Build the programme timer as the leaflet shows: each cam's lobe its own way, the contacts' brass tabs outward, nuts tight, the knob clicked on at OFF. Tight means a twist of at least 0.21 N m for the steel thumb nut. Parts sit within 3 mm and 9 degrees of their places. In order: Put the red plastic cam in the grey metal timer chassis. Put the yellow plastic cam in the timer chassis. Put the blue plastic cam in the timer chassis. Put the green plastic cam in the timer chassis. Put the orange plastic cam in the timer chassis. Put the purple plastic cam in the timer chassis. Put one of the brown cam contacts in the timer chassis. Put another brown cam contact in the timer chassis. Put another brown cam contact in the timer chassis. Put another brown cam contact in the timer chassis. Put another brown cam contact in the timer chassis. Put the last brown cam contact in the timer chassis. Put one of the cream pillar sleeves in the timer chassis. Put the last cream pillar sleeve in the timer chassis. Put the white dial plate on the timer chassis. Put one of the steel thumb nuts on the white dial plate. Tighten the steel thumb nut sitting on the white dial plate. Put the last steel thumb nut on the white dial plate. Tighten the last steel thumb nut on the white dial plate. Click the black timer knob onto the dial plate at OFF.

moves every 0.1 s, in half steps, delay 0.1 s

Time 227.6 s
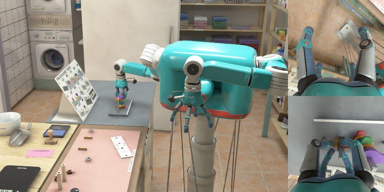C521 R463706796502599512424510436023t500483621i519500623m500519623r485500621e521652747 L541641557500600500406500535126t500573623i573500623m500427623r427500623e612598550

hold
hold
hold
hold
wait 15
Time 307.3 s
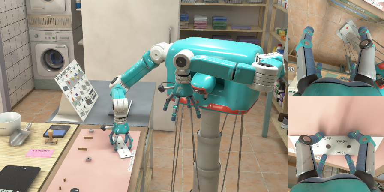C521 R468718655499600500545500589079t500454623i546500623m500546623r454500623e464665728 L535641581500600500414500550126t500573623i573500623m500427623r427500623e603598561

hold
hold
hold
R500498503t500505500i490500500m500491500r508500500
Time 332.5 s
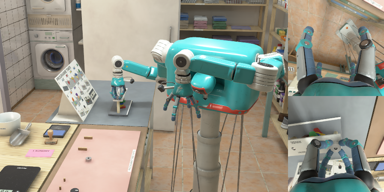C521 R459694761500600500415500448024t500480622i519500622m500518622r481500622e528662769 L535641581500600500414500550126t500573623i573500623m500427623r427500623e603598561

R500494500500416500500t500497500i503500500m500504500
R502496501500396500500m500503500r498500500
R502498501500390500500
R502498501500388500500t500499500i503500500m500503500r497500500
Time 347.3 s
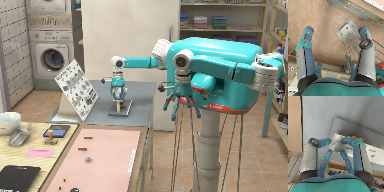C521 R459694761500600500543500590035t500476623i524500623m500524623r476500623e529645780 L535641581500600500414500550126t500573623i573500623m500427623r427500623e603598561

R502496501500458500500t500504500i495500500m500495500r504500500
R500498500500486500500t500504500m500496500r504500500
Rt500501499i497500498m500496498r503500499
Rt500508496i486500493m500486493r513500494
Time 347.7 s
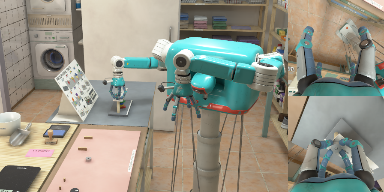C521 R459694761500600500518500598026t500481623i519500623m500520623r480500623e529646780 L535641581500600500414500550126t500573623i573500623m500427623r427500623e603598561

R500496500500504500500t500512494i481500489m500480489r519500490
R500496500500530500500t500515492i476500486m500475485r524500486e502516491
R500496500500560500500m500475485
R500494500500588500500t500509495i481500490m500479489r518500490
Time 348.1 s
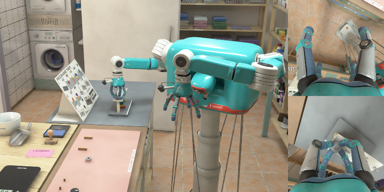C521 R459694761500600500533500594021t500484621i517500622m500519622r482500622e529647779 L535641581500600500414500550126t500573623i573500623m500427623r427500623e603598561

R500494500500606500500i482500490e498548472
R500494500500614500500
R500494500500618500500t500510495i480500489m500478488r519500490e499526483
R501496498500618500500t500512494i478500487m500476486r522500488e500504497
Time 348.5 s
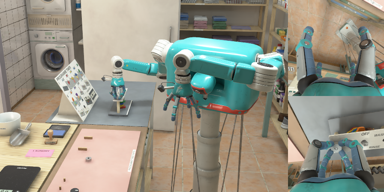C521 R459694761500600500590500543021t500484621i517500622m500519622r482500622e528656774 L535641581500600500414500550126t500573623i573500623m500427623r427500623e603598561

R501494498500618500500t500514492i475501484m500473483r524501485e502496504
R501494498499616502500t500514491i474501483m500472482r525501484e501502498
R501494498499616502500i474501484m500473483r524501485e501502498
R500494497500618500500t500514492i475501484r524501485e499494504
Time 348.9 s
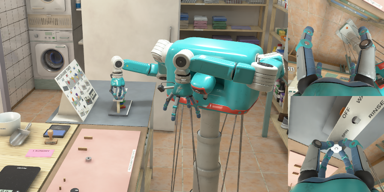C521 R459694762500600500590500457021t500485621i517500622m500519622r482500621e528657773 L535641581500600500414500550126t500573623i573500623m500427623r427500623e603598561

R500494497500618500500i474501484m500472483r525501485e499494504
R498494496499616502500t500515491i473501482m500471481r525501484e500504497
R498494496499616502500e498504499
R498494496499616502500e497496503
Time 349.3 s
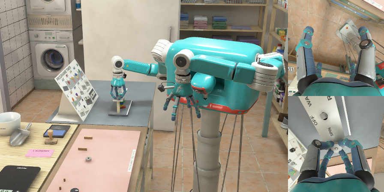C521 R459694762500600500524500403021t500484621i517500622m500518622r482500621e529657773 L535641581500600500414500550126t500573623i573500623m500427623r427500623e603598561

R498494496499616502500e497496503
R497494495499618502500e497508495
R495494496499614502500t500511494i479501488m500478488r520501489
R494494498499598502500t500504498i492500497m500492497r507500497
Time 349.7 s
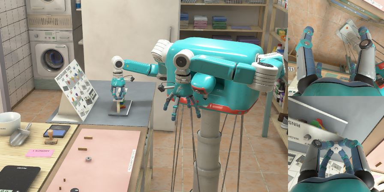C521 R459694762501600500441501419021t500484621i517500622m500518622r482500621e529658772 L535641581500600500414500550126t500573623i573500623m500427623r427500623e603598561

R494494498499570502500t500499500i501500500m500501500r499500500
R494494498502512501500t500498500i502500500m500502500r498500500
R496496499502454501500t500498500i503500500m500503500r497500500
R498496499500412500500t500498499m500504500
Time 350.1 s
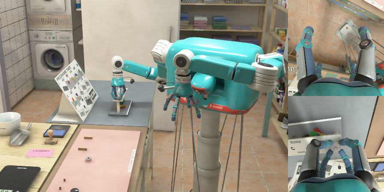C521 R459694761500600501419500441026t500480622i520500622m500520622r480500622e527663769 L535641581500600500414500550126t500573623i573500623m500427623r427500623e603598561

R500496500500390500500
R500498500500382500500
R500498500500382500500
R500498500500382500500t500501500e501454527
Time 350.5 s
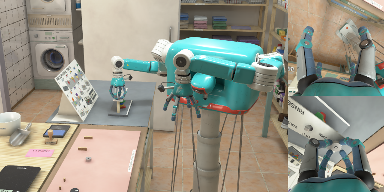C521 R459694761500600500487500401031t500479621i521500622m500523622r478500622e529653776 L535641581500600500414500550126t500573623i573500623m500427623r427500623e603598561

R503498500500380500500e500464518
R502496501500380500500i500500499e499482510
R502496501500382500500e500496503
R500496500502382501500e499496502
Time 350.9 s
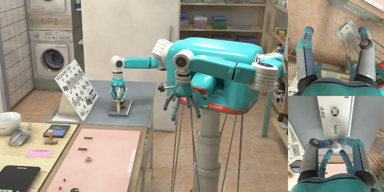C521 R459694761500600500569500428030t500479621i522500622m500523622r478500622e529645780 L535641581500600500414500550126t500573623i573500623m500427623r427500623e603598561

R500496500502380501500e500498500
R502498501502380501500e501506496
R502498501500382500500e500498500
R500496500501382498500t500499500i501500500r499500500e499498502
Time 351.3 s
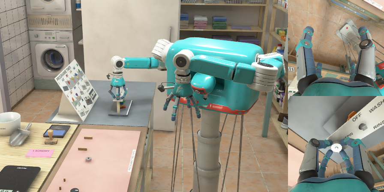C521 R459694761500600500600500509030t500480621i522500622m500523622r478500622e529645780 L535641581500600500414500550126t500573623i573500623m500427623r427500623e603598561

R500496500503380500500t500497501i503500501m500501500r498500500e498504499
R500498500500380500500t500496502m500502501r497500501e501504498
R502498501500384500500t500500502i499500501m500498501r502500501e501502498
R502496501500402500500t500502501i497500501m500497501e500492503
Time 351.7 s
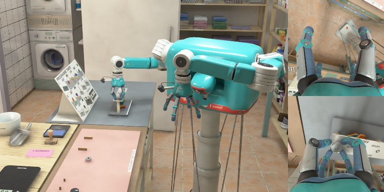C521 R459694761500600500556500583034t500477622i524500622m500524623r476500622e528645780 L535641581500600500414500550126t500573623i573500623m500427623r427500623e603598561

R500496500500424500500t500504500m500495500r504500500e500494503
R500498500500456500500t500504500i496500500m500495500r504500500
R500498500t500503499i496500498m500495498r504500498
R500496500500498500500t500510495i485500493m500484492r515500493
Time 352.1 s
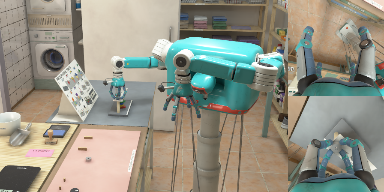C521 R459694761500600500512500599027t500481623i520500623m500521624r480500623e529644780 L535641581500600500414500550126t500573623i573500623m500427623r427500623e603598561

Rt500512494i482500491m500480490r518500491
R500496500500506500500t500513493i481500490m500478488r520500489
R500496500500530500500t500511494i483500491m500480489r518500490
R500496500500560500500m500481490e502530486
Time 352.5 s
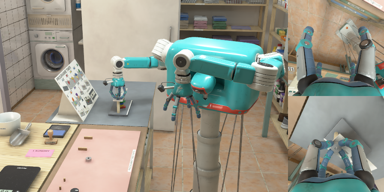C521 R459694761500600500517500599022t500483622i517500621m500519622r483500622e529644780 L535641581500600500414500550126t500573623i573500623m500427623r427500623e603598561

R499494502499588502500t500510495r517500491
R497494500499608502500
R497494500500616500500r518500490e496550468
R500494500500618500500t500513493i480500489m500478487r521500488e495538475
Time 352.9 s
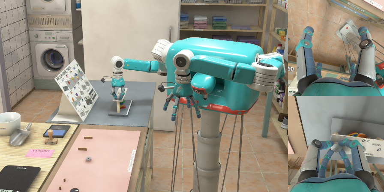C521 R459694761500600500576500565022t500483622i517500621m500519622r483500622e529652776 L535641581500600500414500550126t500573623i573500623m500427623r427500623e603598561

R500496500500620500500t500515492i478500487m500475485r523500486e496522486
R500494500500620500500t500513493i480500489m500477487r521500488e497508495
R500494500500618500500t500511494i482500490m500480489r519500490e499496502
R498496499499618502500t500513493i479500488m500477487r521500488e500496503
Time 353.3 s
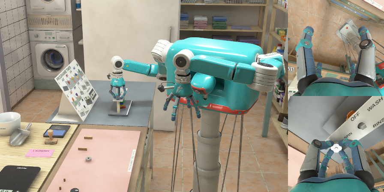C521 R459694761500600500598500482022t500483622i517500621m500518622r483500622e528658773 L535641581500600500414500550126t500573623i573500623m500427623r427500623e603598561

R498494499499620502500t500510495i483500491m500481490r517500491e500498503
R498494499500620500500t500512493i480500489m500479488r519500489e498504499
R498494499500618500500t500514492i478500487m500476486r522500487e498502499
R500494497499618502500t500516491i476500485m500474484r524500485e498502499
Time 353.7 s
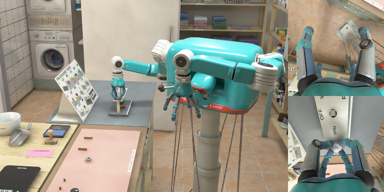C521 R459694762500600500547500412022t500483622i518500621m500518622r483500622e528658773 L535641581500600500414500550126t500573623i573500623m500427623r427500623e603598561

R500494497499618502500i475500485e500500500
R498494499499620502500r525500485e497504497
R497494497499620502500i476500485e497502497
R497494497499616502500t500513493i481500489m500480489r519500489
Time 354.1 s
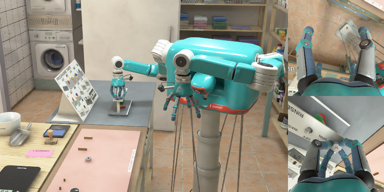C521 R459694762500600501461501408021t500483622i517500621m500518622r483500622e529658772 L535641581500600500414500550126t500573623i573500623m500427623r427500623e603598561

R497494497499598502500t500504498i493500497m500493497r507500497
R497494497499572502500t500499500i501500500m500501500r499500500
R497494497500514500500t500498500i502500500m500502500r498500500
R498496499500456500500t500498500i503500500m500503500r497500500
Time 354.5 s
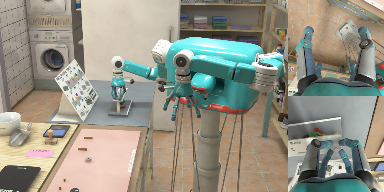C521 R459694761500600500415500448025t500481622i519500622m500519622r481500622e528663768 L535641581500600500414500550126t500573623i573500623m500427623r427500623e603598561

R500498500500414500500t500498500i503500500m500504500r497500500
R500498500500392500500t500499499
R500498500500384500500
R502496501500384500500t500499500m500502500r498500500
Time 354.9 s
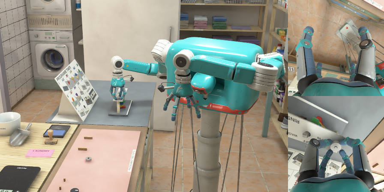C521 R459694761500600500465500406031t500478622i522500622m500522622r478500622e529656774 L535641581500600500414500550126t500573623i573500623m500427623r427500623e603598561

R503496500501384498500i501500500
R503498500501384498500t500498501i502500501m500502501r498500501e499460523
R500498500500382500500t500498501i503500501r498500501e499482510
R500496500500382500500t500498501m500502501r498500501e501504498
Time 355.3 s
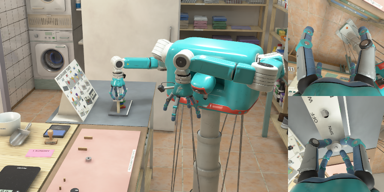C521 R459694761500600500549500413034t500477622i523500622m500524623r477500623e528646780 L535641581500600500414500550126t500573623i573500623m500427623r427500623e603598561

R502496501500384500500r498500500e502498501
R502498501500384500500t500499500e502498501
R500496503500382500500t500499500e500504497
R500496500500382500500e500498500
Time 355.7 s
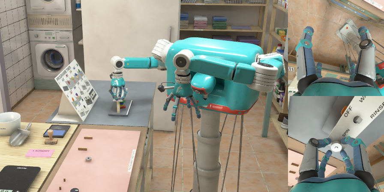C521 R459694761500600500598500483037t500475623i525500623m500525623r475500623e529645780 L535641581500600500414500550126t500573623i573500623m500427623r427500623e603598561

R500498500502384501500e502498501
R500498500502384501500e501504498
R500496500500384500500e501502498
R500496500500382500500e501502498
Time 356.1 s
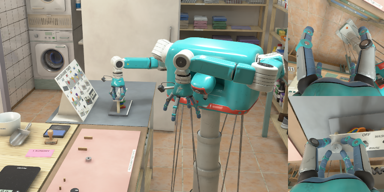C521 R459694761500600500576500565037t500475623i525500623m500525623r474500623e529645780 L535641581500600500414500550126t500573623i573500623m500427623r427500623e603598561

R502498501500382500500e500500500
R502498501500384500500e500496503
R500496500500384500500e500502500
R500496500502386501500t500504500i496500500m500495500r504500500e499496502
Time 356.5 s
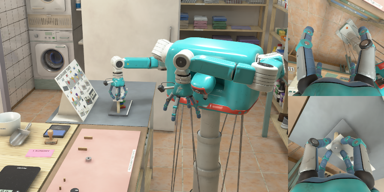C521 R459694761500600500510500599037t500475623i525500623m500525623r474500623e529645780 L535641581500600500414500550126t500573623i573500623m500427623r427500623e603598561

R500498500502402501500t500505500e501502498
R502498501500424500500t500505500i496500500m500494500r505500500e500500500
R500496500500458500500t500505500i495500500m500495500r505500500
R499496502500486500500t500502499i497500499m500496498r503500499
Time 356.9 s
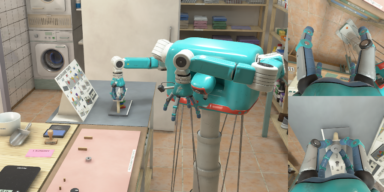C521 R459694761500600500441500581029t500479623i522500623m500521623r478500623e529645780 L535641581500600500414500550126t500573623i573500623m500427623r427500623e603598561

Rt500510496i486500494m500485493r514500494
R500498500500500500500t500510494i485500492m500483491r517500491
R500496500500504500500t500509496i487500494m500485493r515500493
R500496500500528500500t500509496m500485493r515500493
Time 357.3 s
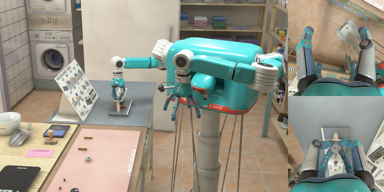C521 R459694761500600500436500577022t500483622i517500622m500518622r480500622e529645780 L535641581500600500414500550126t500573623i573500623m500427623r427500623e603598561

R500496500500556500500t500510495i486500493m500483491r517500492
R500494500500584500500e500536479
R500496500500602500500
R500496500500610500500i485500492m500482491r518500491e498548469
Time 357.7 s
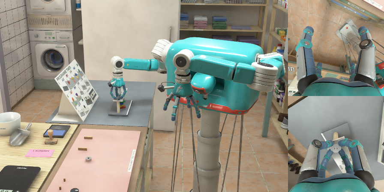C521 R459694761500600500480500598021t500483622i517500621m500518622r481500622e529649778 L535641581500600500414500550126t500573623i573500623m500427623r427500623e603598561

R500494500500612500500
R500494500499612502500t500510495r517500491e497524485
R500494500499612502500t500512494i482500491m500480489r520500490e500502500
R500494500500612500500t500513493i480500489m500477487r522500488e500498503
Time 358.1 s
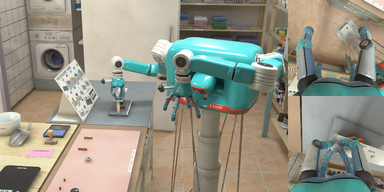C521 R459695761500600500559500580021t500483622i517500621m500518622r481500622e529657773 L535641581500600500414500550126t500573623i573500623m500427623r427500623e603598561

R500496497500612500500t500514492i479500488m500476486r523500487e499496502
R500494497500612500500t500509496i486500493m500483492r515500493e499498502
R500494497499612502500t500509495i484500491m500482490r517500491e500496503
R500494497499612502500t500511494i482500490m500479488r519500490e502500501
